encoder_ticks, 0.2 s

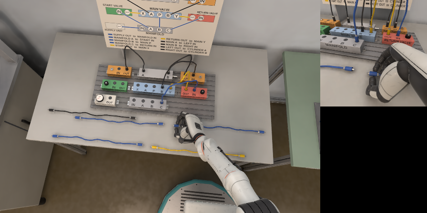R joints -19 13 136 -23 -19 71, 550 256 -2, 4 52 -85, 99 -11 -2, 8, tips 24 46 154, 25 87 156, 9 62 105, -14 57 94, -30 55 84. Torso joints 469. Base. Camera 236 308 1230, 32 3 -95, 10 -100 0
1834,2200,3590,1784,1834,2857,8,24,46,154,25,87,156,9,62,105,-14,57,94,-30,55,84,469,0,0,2048

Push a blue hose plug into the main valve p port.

1836,2206,3581,1732,1851,2902,8,24,45,154,25,88,157,9,62,106,-14,57,94,-30,56,85,469,0,0,2048
